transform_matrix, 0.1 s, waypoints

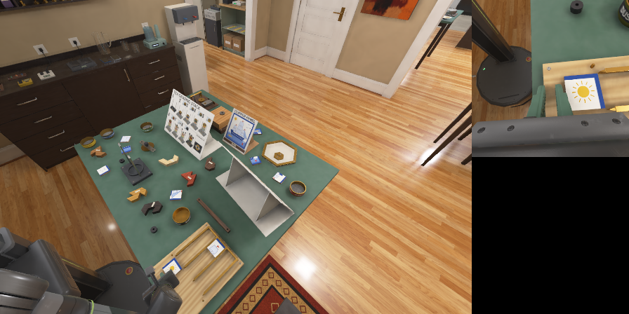R 348 343 854, -62 8 -78, 13 99 0, 16. Base. Camera 692 405 1728, -43 52 -73, 77 63 -1
matrix: -0.772 0.133 -0.622 0.348 0.107 0.991 0.080 0.343 0.627 -0.005 -0.779 0.854; gripper: 0.016
base: 0.000 0.000 0.000

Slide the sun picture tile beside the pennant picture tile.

matrix: -0.771 0.125 -0.624 0.348 0.095 0.992 0.081 0.343 0.629 0.003 -0.777 0.855
